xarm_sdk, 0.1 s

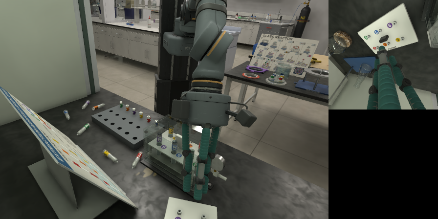R 792 -168 142, 43 -13 -89, -87 17 -45, 27. Camera 1062 -300 485, -86 17 -48, 17 98 5
arm.set_servo_cartesian([791.8, -167.8, 142.3, -153.1, -2.2, -102.4])
arm.set_gripper_position(177)

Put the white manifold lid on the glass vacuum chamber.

arm.set_servo_cartesian([807.7, -173.9, 102.3, -150.5, -0.7, -110.5])
